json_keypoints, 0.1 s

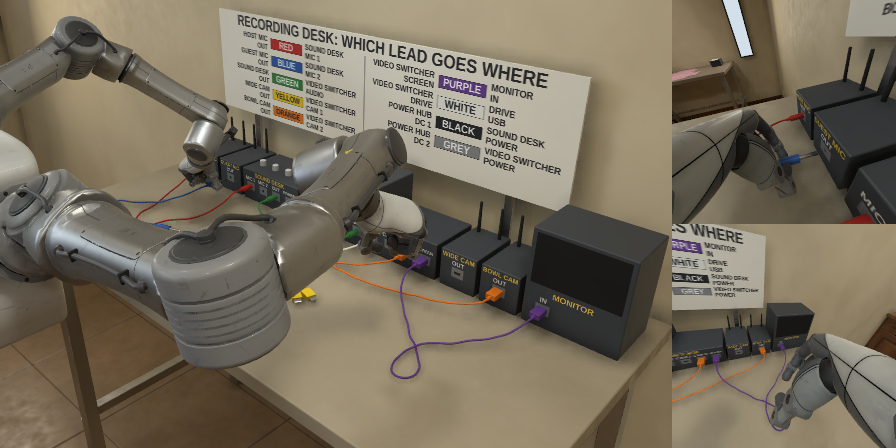R 500 -444 1092, 27 33 -91, 77 -64 0, 10, tips 17 32 122, 18 69 124, 7 47 80, -11 43 71. L 728 326 894, 43 3 -90, 6 -100 -1, 1, tips 18 -39 122, 20 -62 123, 7 -49 67, -11 -47 60. Base. Camera -236 -1012 1609, 65 61 -45, 68 -73 0
{"right": {"points": [467.4, -483.3, 1200.7, 488.4, -434.4, 1092.1, 511.3, -453.7, 1091.9], "thumb": [16.6, 32.1, 122.2], "index": [18.4, 69.0, 123.8], "middle": [7.2, 47.4, 79.7], "ring": [-10.7, 43.4, 71.2]}, "left": {"points": [676.3, 321.9, 1002.6, 728.5, 315.2, 894.3, 727.3, 336.0, 894.4], "thumb": [17.7, -38.7, 122.2], "index": [19.5, -62.3, 123.4], "middle": [7.2, -49.2, 67.0], "ring": [-10.7, -46.8, 59.7]}, "base": [0.0, 0.0, 0.000]}

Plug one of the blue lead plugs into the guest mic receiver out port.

{"right": {"points": [467.5, -483.2, 1200.6, 488.6, -434.5, 1091.9, 511.4, -453.7, 1091.8], "thumb": [17.1, 32.0, 122.2], "middle": [7.1, 47.5, 79.8], "ring": [-10.7, 43.3, 71.6]}, "left": {"points": [676.4, 321.9, 1002.8, 728.5, 315.7, 894.4, 727.3, 335.6, 894.5], "thumb": [17.7, -48.7, 119.0], "index": [20.9, -53.1, 119.1], "middle": [7.2, -48.8, 67.4], "ring": [-10.7, -46.0, 60.4]}, "base": [0.0, 0.1, 0.000]}
